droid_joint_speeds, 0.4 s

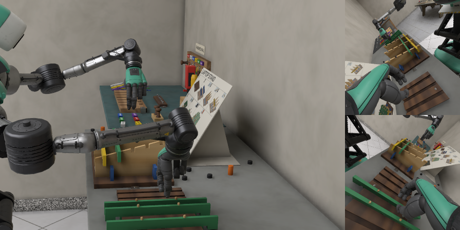R joints 89 65 -67 71 118 -89 -78, 550 -374 59, -1 1 -100, 11 99 1, 17, tips 14 31 124, 24 63 125, 7 63 125, -10 40 66, -22 39 59. L joints 91 44 -49 66 104 -103 -69, 586 255 140, 0 0 -100, 9 100 0, 18, tips 15 -31 124, 23 -64 126, 6 -63 125, -10 -40 66, -22 -39 59. Torso joints 148. Base. Camera 227 -1507 531, 28 93 -23, 96 -28 3

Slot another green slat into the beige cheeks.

[-0.03, -0.01, 0.00, -0.02, 0.00, 0.02, -0.03, 0.82, 0.000, 0.000, 0.000, 0.000, 0.000, 0.000, 0.000, 0.000, 0.000, 0.000, 0.000, 0.000, 0.000, 0.000, 0.000, 0.00, 0.00, 0.00, -0.01, 0.00, 0.00, 0.00, 0.81, 0.000, 0.000, 0.000, 0.000, 0.000, 0.000, 0.000, 0.000, 0.000, 0.000, 0.000, 0.000, 0.000, 0.000, 0.000, 0.000, 0.000, 0.000, 0.000]
